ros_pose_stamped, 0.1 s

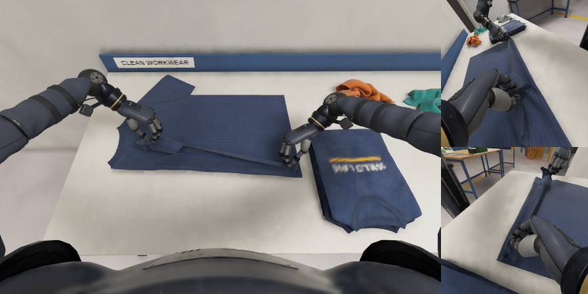R 410 -245 849, -57 0 -82, 0 100 0, 0, tips 15 49 120, 21 59 125, 4 56 124, -12 52 122, -28 54 109. L 476 239 895, -31 -5 -95, -1 100 -5, 2, tips 16 -44 122, 21 -60 124, 4 -61 124, -13 -58 121, -28 -59 109. Base. Head 0 60. Camera 116 0 1470, 50 0 -87, 0 -100 0
right_pose: {position: {x: 0.4101, y: -0.2448, z: 0.8492}, orientation: {x: -0.001, y: -0.955, z: -0.001, w: 0.296}}
right_gripper: {position: 0.0000}
right_thumb: {thumb_x: 0.0150, thumb_y: 0.0491, thumb_z: 0.1203}
right_index: {index_x: 0.0211, index_y: 0.0590, index_z: 0.1255}
right_middle: {middle_x: 0.0036, middle_y: 0.0558, middle_z: 0.1238}
right_ring: {ring_x: -0.0122, ring_y: 0.0521, ring_z: 0.1217}
right_little: {little_x: -0.0276, little_y: 0.0541, little_z: 0.1093}
left_pose: {position: {x: 0.4762, y: 0.2392, z: 0.8949}, orientation: {x: 0.001, y: -0.987, z: 0.024, w: 0.156}}
left_gripper: {position: 0.0018}
left_thumb: {thumb_x: 0.0164, thumb_y: -0.0436, thumb_z: 0.1216}
left_index: {index_x: 0.0208, index_y: -0.0602, index_z: 0.1244}
left_middle: {middle_x: 0.0040, middle_y: -0.0607, middle_z: 0.1244}
left_ring: {ring_x: -0.0130, ring_y: -0.0575, ring_z: 0.1213}
left_little: {little_x: -0.0278, little_y: -0.0589, little_z: 0.1091}
base: {forward: 0.0000, left: 0.0000, turn_left: 0.000}
head: {pan: -0.001, tilt: 1.051}

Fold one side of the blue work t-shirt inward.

right_pose: {position: {x: 0.4063, y: -0.2449, z: 0.8520}, orientation: {x: -0.001, y: -0.955, z: -0.001, w: 0.296}}
right_thumb: {thumb_x: 0.0210, thumb_y: 0.0751, thumb_z: 0.1030}
right_index: {index_x: 0.0197, index_y: 0.0369, index_z: 0.1154}
right_middle: {middle_x: 0.0047, middle_y: 0.0472, middle_z: 0.1196}
right_ring: {ring_x: -0.0122, ring_y: 0.0528, ring_z: 0.1217}
right_little: {little_x: -0.0275, little_y: 0.0541, little_z: 0.1093}
left_pose: {position: {x: 0.4603, y: 0.2391, z: 0.9149}, orientation: {x: 0.001, y: -0.991, z: 0.026, w: 0.130}}
left_gripper: {position: 0.0000}
left_thumb: {thumb_x: 0.0172, thumb_y: -0.0555, thumb_z: 0.1164}
left_index: {index_x: 0.0204, index_y: -0.0512, index_z: 0.1213}
left_middle: {middle_x: 0.0042, middle_y: -0.0563, middle_z: 0.1225}
left_ring: {ring_x: -0.0130, ring_y: -0.0577, ring_z: 0.1221}
left_little: {little_x: -0.0277, little_y: -0.0598, little_z: 0.1091}
